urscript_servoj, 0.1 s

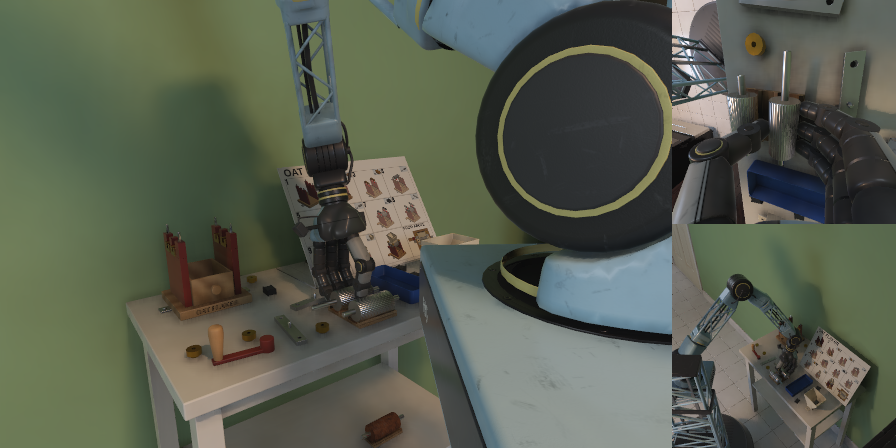R joints 48 45 -24 108 17 47 -30, 268 -521 837, -17 22 -96, 61 -74 -28, 34, tips 0 -30 175, 30 27 178, 0 27 178, -30 27 178. Torso joints 506. Base. Camera 216 295 1155, 9 -97 -22, -100 -9 -4
servoj([0.8371, 0.7927, -0.4125, 1.8823, 0.2956, 0.8121, -0.5316])
rq_move(198)
set_thumb([0.000, -0.030, 0.175])
set_index([0.030, 0.027, 0.178])
set_middle([0.000, 0.027, 0.178])
set_ring([-0.030, 0.027, 0.178])
set_torso([0.506])
set_base([0.000, 0.000, 0.0000])

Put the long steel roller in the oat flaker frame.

servoj([0.8315, 0.7761, -0.4194, 1.8762, 0.2875, 0.8361, -0.5247])
rq_move(222)
set_thumb([0.000, -0.010, 0.169])
set_index([0.030, 0.016, 0.175])
set_middle([0.000, 0.016, 0.175])
set_ring([-0.030, 0.015, 0.175])
set_base([0.000, 0.000, 0.0003])
